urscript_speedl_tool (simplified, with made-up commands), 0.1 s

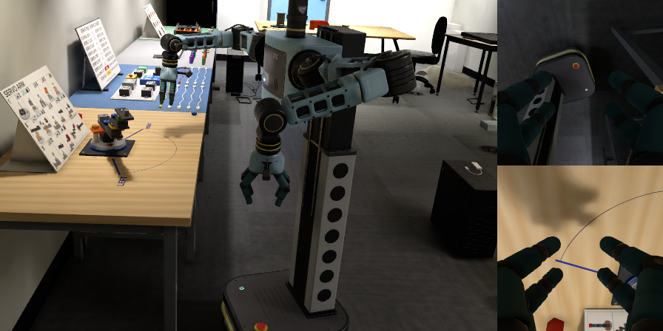R -295 527 1976, -8 100 -1, 5 0 -100, 37, tips 19 -26 132, 19 27 131, -19 26 131, -19 -27 132. L 68 539 1148, 1 98 17, -100 0 5, 54, tips 19 35 131, 19 -35 131, -19 -35 131, -19 35 131. Base. Camera 674, 2 37 93, 100 -6 0

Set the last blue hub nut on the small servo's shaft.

right: speedl(in_tool([0.055, -0.249, 0.069, 0.02, -0.02, 0.24]), a=5)
right: rq_move(170)
right: set_thumb([0.000, 0.000, 0.000])
right: set_index([0.000, 0.000, 0.000])
right: set_middle([0.000, 0.000, 0.000])
right: set_ring([0.000, 0.000, 0.000])
left: speedl(in_tool([0.000, 0.000, 0.000, 0.00, 0.00, 0.00]), a=5)
left: rq_move(131)
left: set_thumb([0.000, 0.000, 0.000])
left: set_index([0.000, 0.000, 0.000])
left: set_middle([0.000, 0.000, 0.000])
left: set_ring([0.000, 0.000, 0.000])
set_base([0.000, 0.000, 0.00])
